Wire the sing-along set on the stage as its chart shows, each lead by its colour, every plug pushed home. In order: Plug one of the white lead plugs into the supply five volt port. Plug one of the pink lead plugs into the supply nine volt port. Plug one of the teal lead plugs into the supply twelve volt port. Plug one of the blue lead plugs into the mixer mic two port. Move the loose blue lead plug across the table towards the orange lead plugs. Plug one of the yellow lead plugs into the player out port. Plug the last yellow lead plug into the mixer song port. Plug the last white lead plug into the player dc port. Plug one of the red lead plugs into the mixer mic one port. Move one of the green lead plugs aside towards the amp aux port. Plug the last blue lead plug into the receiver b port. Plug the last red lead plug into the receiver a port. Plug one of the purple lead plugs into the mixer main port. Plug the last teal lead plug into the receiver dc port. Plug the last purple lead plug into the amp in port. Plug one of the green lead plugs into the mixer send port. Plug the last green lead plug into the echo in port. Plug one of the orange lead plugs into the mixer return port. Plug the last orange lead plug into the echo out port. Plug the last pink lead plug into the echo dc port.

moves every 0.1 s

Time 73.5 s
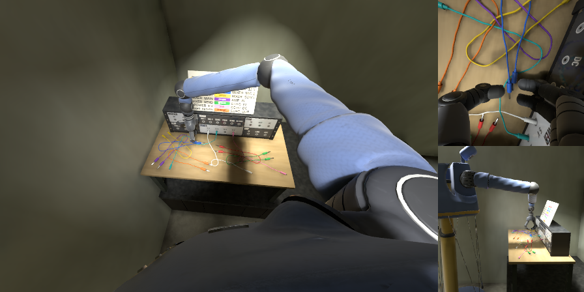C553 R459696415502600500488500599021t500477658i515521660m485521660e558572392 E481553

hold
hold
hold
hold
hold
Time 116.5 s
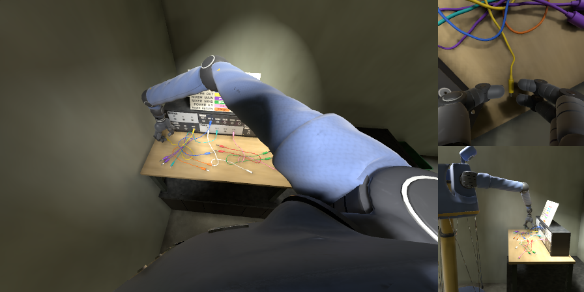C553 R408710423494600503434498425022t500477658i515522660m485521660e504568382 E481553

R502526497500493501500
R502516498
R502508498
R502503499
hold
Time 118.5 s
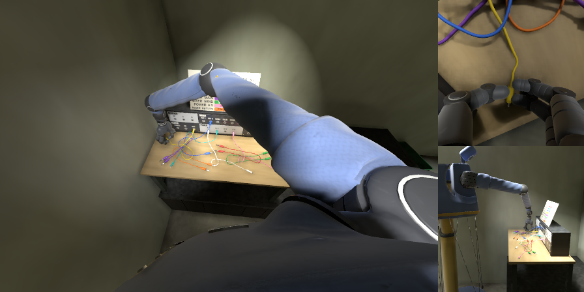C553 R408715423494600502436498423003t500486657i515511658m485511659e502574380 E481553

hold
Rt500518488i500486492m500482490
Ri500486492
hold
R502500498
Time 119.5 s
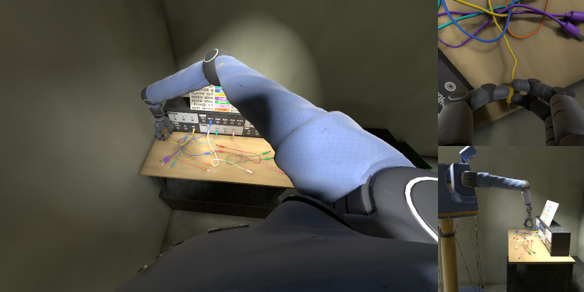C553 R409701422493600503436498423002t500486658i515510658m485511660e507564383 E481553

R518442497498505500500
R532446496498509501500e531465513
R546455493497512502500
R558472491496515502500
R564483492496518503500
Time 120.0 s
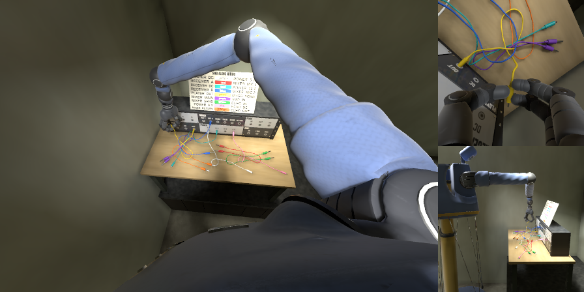C553 R429678418490600501422493438002t500486658i515510658m485511660e533547392 E481553

R566494491496519503500e565501509
R568498490497519503500e563503504
R567499489497519503500e565504501
R567500490497519503500e567507498
R567500490497519504500e567506493
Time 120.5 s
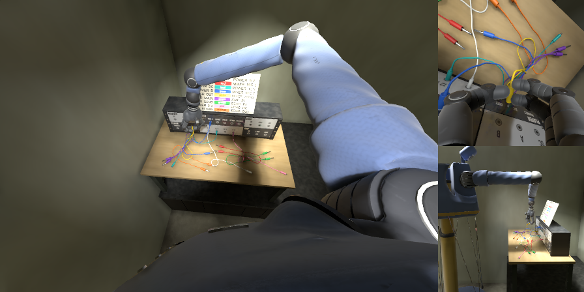C553 R463677413484599502406486469002t500486658i515510658m485511660e574549393 E481553

R567499490498518504500
R567499489498518504500
R565499492498518504500e563504482
R556505503499515503500
R542509516499511502500
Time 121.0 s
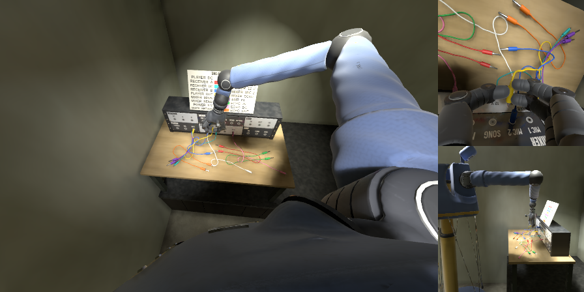C553 R494677412479597506402479499002t500486658i515510658m485511660e610551384 E481553

R525513523499506501500
R511512524
R504509519
R502505511
R503503504
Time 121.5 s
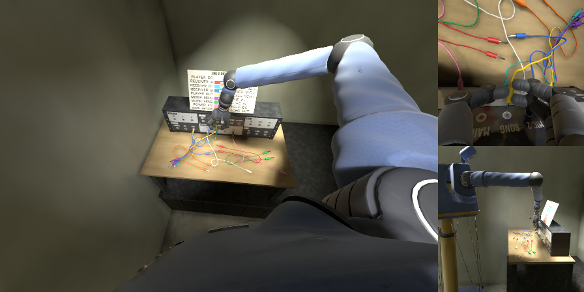C553 R499681421478597506402478502002t500486658i515510658m485511660e614554382 E481553

R503501500501501500500e491496504
Re491497504
hold
hold
R500500505499498500500
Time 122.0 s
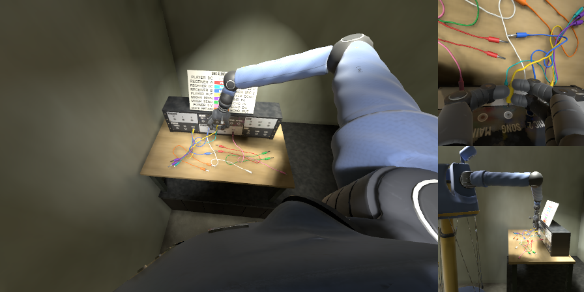C553 R499682421479597507402478503002t500486658i515510658m485511660e613554382 E481553

R500500509499497500500
R500500509499497500500
R501500507
R502500506
R502500506
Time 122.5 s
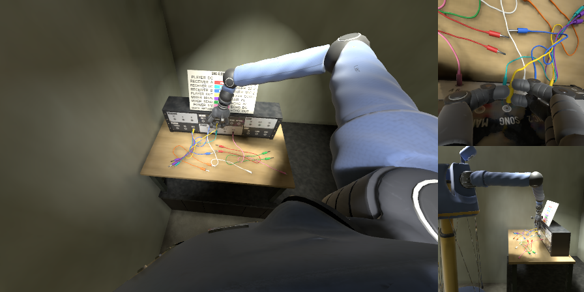C553 R499681426479598504402478500002t500486658i515510658m485511660e612554383 E481553

R502499508
R503499510
R502499511t500520487i500485492m500482490
R502499511
R502499511
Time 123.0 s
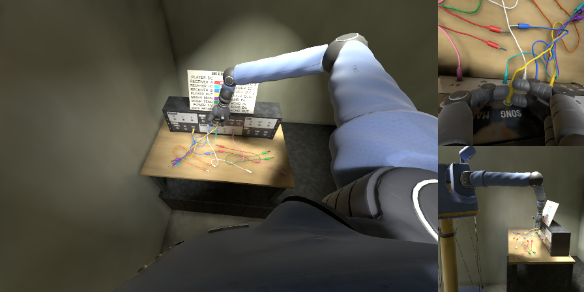C553 R499681430479598504402479500002t500486658i515510659m485510660e610554384 E481553

R502499512
hold
hold
R501500504i500484491
R500500500500500500500t500514490i500490494m500488492
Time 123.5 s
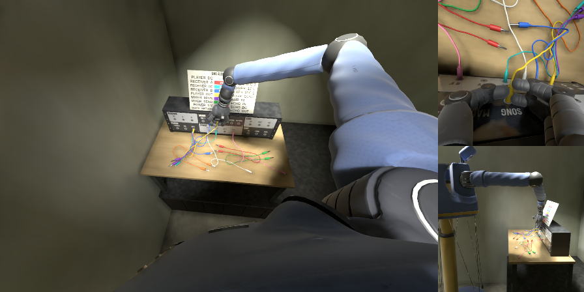C553 R499681431479598504402479500002t500486658i515510659m485510660e610554385 E481553

Rt500501497i500502498m500501497
R500500500t500492501i500510501m500510500
Rt500491502i500511502m500511501
R501499499t500492502i500509502m500511501
R503492495500499500500t500497500i500504501m500508501
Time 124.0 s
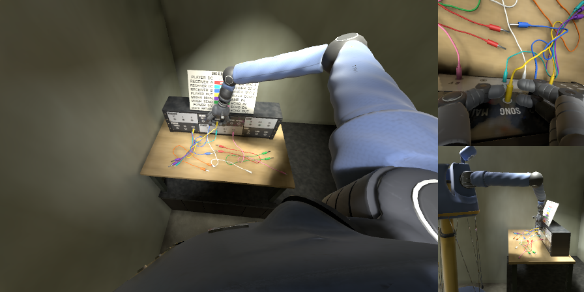C553 R499681430479598504402479500022t500477659i515521660m485522660e610554384 E481553

R504484489500498499500i500501500
R501477475500493494500m500499500e487478505
R498476460501486488500t500501500e470469511
R498481451503475486500m500497500e462469512
R502489451503466487500e465474510
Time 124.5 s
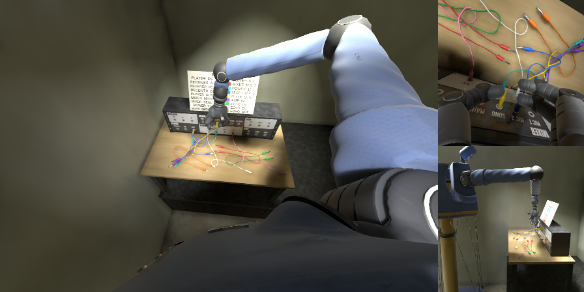C553 R498671415491600503403492479022t500477659i515521660m485522660e605544386 E481553

R514501459502460491500e483486504
R523504471501456496500e503490498
R529507476501454499500e515493494
R528508477500455500500e516495494
R526508477500455501500e517496493
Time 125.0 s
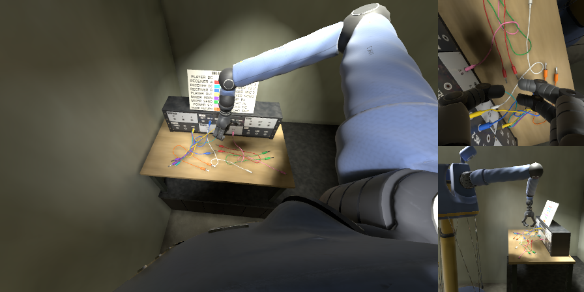C553 R510672398496600503453500412021t500478659i515521660m485521660e611537383 E481553

R525508477500455501500e515496493
R525508477500454500500e515497493
R526507477500454500500e515497493
R526508477499454501500e514497493
R527508478499455501500e510496494
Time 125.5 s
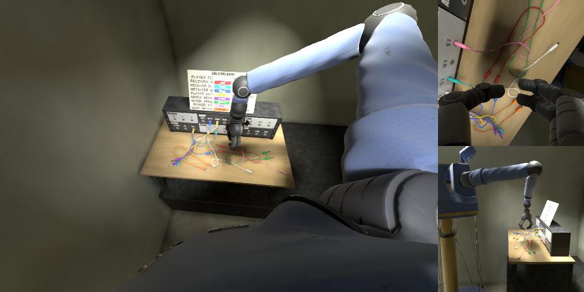C553 R523676386494600498534500406021t500478659i515521660m485521660e623536377 E481553

R527509477500454500500e512503494
R525507478500454500500e522521491
R525508478499455500500e523528490
R527509478499455500500e516516492
R526508477499455500500e513513493
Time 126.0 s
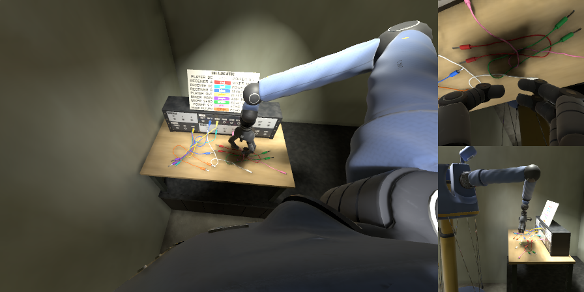C553 R536679374497600494593500462021t500478659i515521660m485521660e635544370 E481553

R525507477500455500500e512511493
R525509477500455500500
R526509477499454500500
R525508478499455500500
R525509478499455499500e502500499
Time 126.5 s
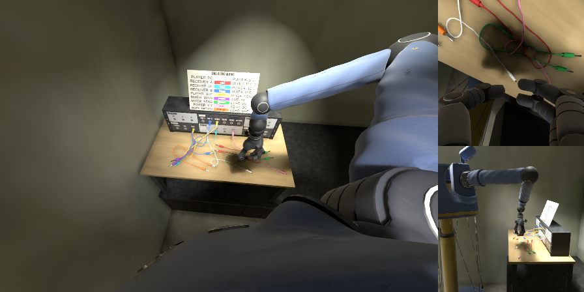C553 R548683363502600492594500535021t500478659i515521660m485521660e644548365 E481553

R522513480500456499500e496500503
R517518485500459500500e494505505
R510522491500466500500
R505523496500474500500
R502519498500483500500e494520505
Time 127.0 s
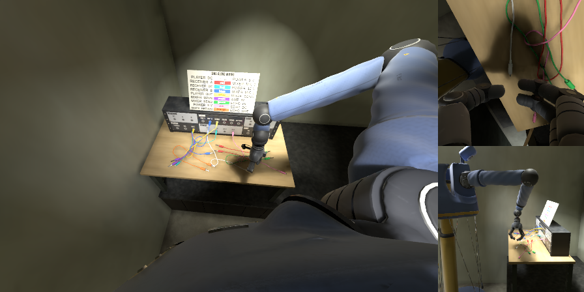C553 R555692357507600496551500586021t500478659i515521660m485521660e643552365 E481553

R501512499500490500500e496517503
hold
R502501500
hold
R501501500500500500500
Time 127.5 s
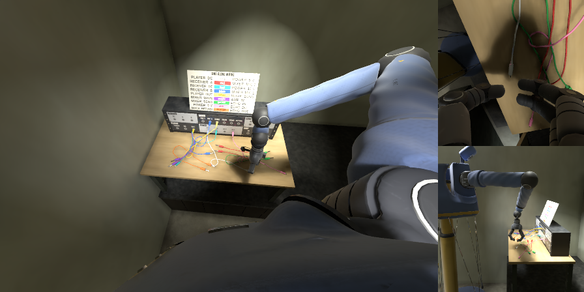C553 R555695357508600496543500590021t500478659i515521660m485521660e644557364 E481553

R501502500
R498509501
R493518503501501499500
R488531505
R486540506502501499500
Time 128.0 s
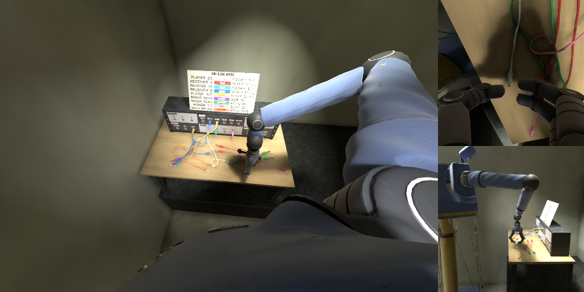C553 R551705359509600497544499590021t500478659i515521660m485521660e638561369 E481553

R490538503e471521517
R496530501e479515511
R501519500e490510505
R502510499
hold
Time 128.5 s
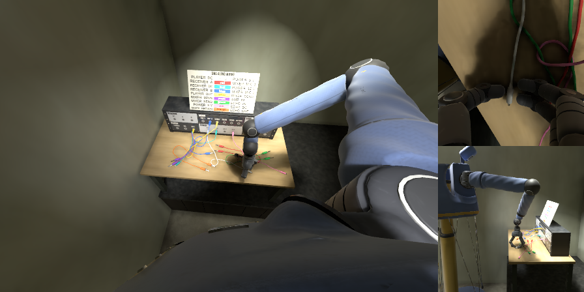C553 R549715359510600498544497590021t500478658i515521659m485521660e631568372 E481553

hold
Rt500503501i500497502m500496500
Rm500495500
Rt500503500i500496501m500495500
Rt500503500i500496501m500495500
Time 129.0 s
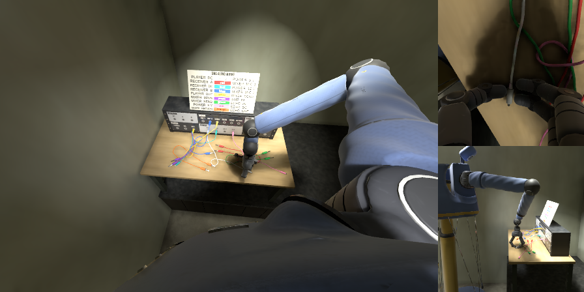C553 R549715359509600498544497590013t500481658i515517659m485516660e632568372 E481553

Rt500503500i500496501m500495500
Rt500503500i500496501m500495499
Rt500503500i500496501m500495499
Rt500499501m500499500
Ri500501501
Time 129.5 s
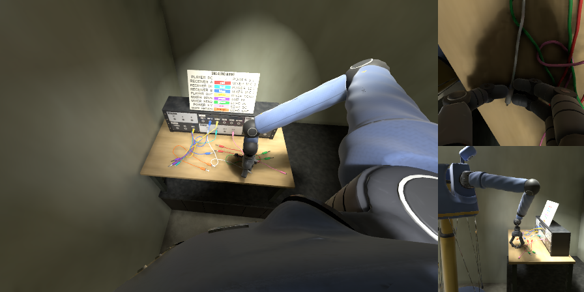C553 R549715360509600498544497590006t500484658i515512659m485512660e632568372 E481553

Rt500507497i500496499m500494497
Rt500514492i500490495m500487493
Rt500520488i500485492m500483490
Rt500519488i500485492m500483490
hold
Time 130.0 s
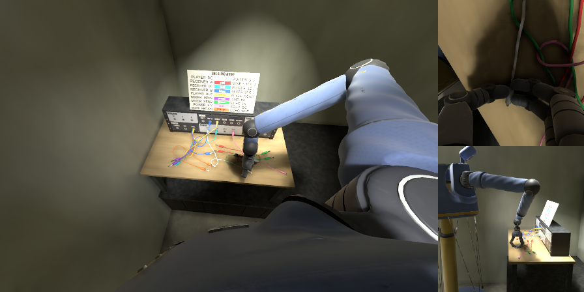C553 R549715359509600498544497590002t500486658i515511658m485510659e631568372 E481553

Ri500485492m500483490
hold
hold
R502495499500503500500
R501485499500507500500
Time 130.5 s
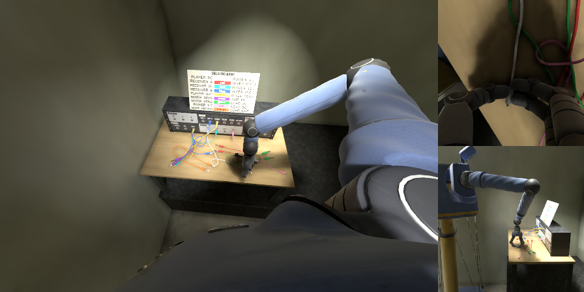C553 R549714359509600498547497588002t500486658i515510658m485510660e632568372 E481553

R497472500499514500500
R491463501499522501500t500520487i500485492m500482490
R477464504499532501500e488484509
R464472508499540501500e474487517
R453484511499543501500
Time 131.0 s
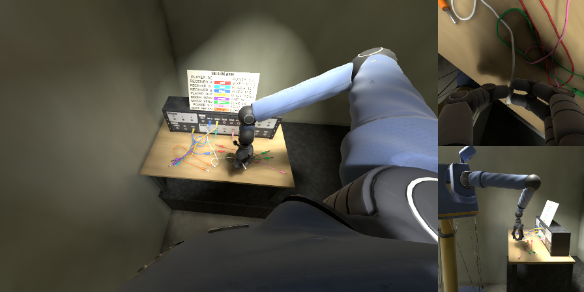C553 R536697362505600493586499552001t500486658i515510659m485510660e630560374 E481553

R448492512500544502500
R448497511500544502500
R448497512500545502500e462508518
R449497511500545502500e461508517
R447496511501545502500e457508517
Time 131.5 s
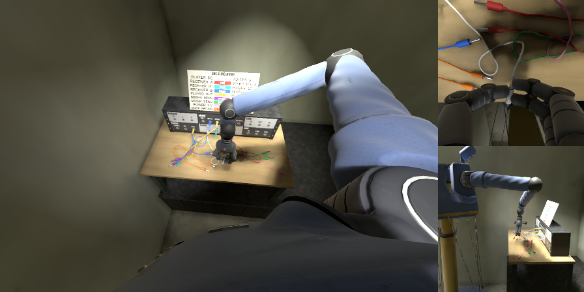C553 R508695368496600492596501473001t500486658i515510659m485510660e614564382 E481553

R447497511502544502500
R447497511502544502500
R447497511502545501500
R448496511502544501500
R448496512502544501500e442508512
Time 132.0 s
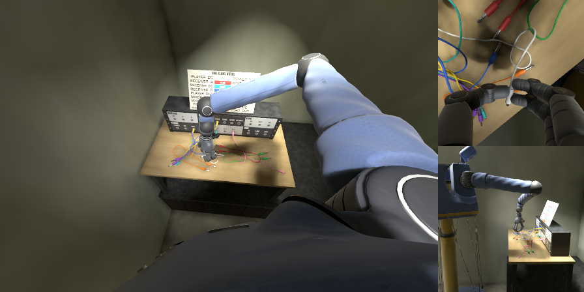C553 R480692375492600501547504412001t500486658i515510659m485510660e592570389 E481553

R448497512502545501500e437508510
R450498514503544500500e435509508
R452499517503545500500e434505506
R456499521502545499500e429491505
R459500524502545499500e426475504
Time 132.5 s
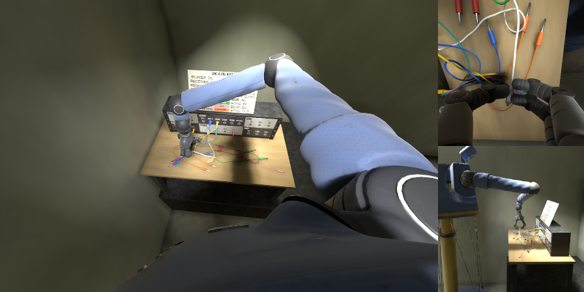C553 R454692384498600509468507406001t500486658i515510659m485510660e563571393 E481553

R460501528502544499500e426477500
R463502530502544499500e433484496
R467502533501545499500e440495493
R474504535501544499500e443496491
R487508542501544499500e454504491
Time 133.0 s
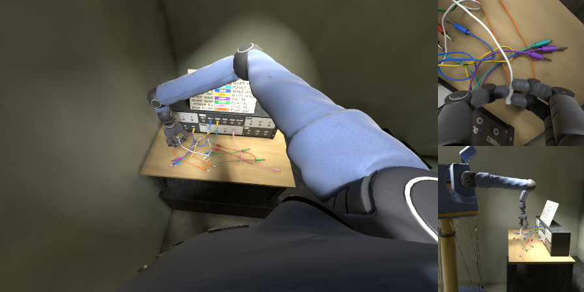C553 R437693402508599508410511458001t500486658i515510659m485510660e534563391 E481553

R499510548501541499500e463505492
R507516547501531499500e469507492
R507518543501518500500e474509492
R506518534501508500500
R506516526
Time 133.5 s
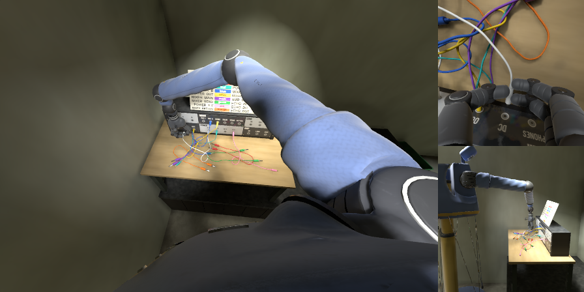C553 R439702424513599504401513498001t500486659i515510659m485510660e523567388 E481553

R503510516
R503506509
R502503503
hold
hold
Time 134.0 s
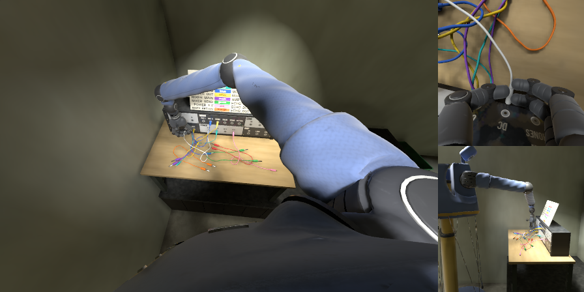C553 R440704428513599504401513497001t500486659i515510659m485510660e521569388 E481553

hold
R503500503500499501500
R503500505
R503500506
R502500505t500521486i500484491m500481489
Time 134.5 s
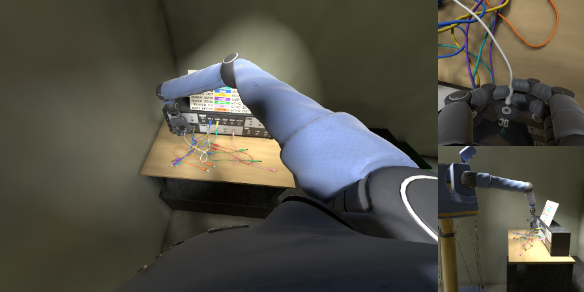C553 R440704430512599504401512496001t500486659i515510659m485510660e522569388 E481553

R502500505
R502500505
R502499506
R502497507
R502497508
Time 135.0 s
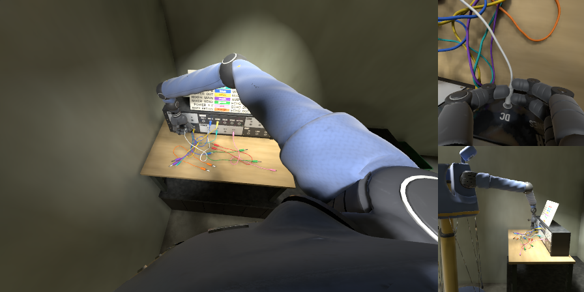C553 R440704433512599504401512496001t500486659i515510660m485510661e521569388 E481553

R502497510
R502498511
R503498512
R502498509i500483490m500480488
hold
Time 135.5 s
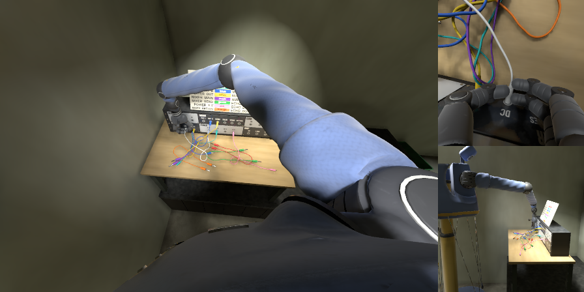C553 R440704435512599504401512496001t500486660i515510660m485510661e520570388 E481553

hold
R502500504t500522484
R502500500t500515489i500489493m500488491
R502500499t500502496i500501498m500501496
Rt500492500i500510500m500510498
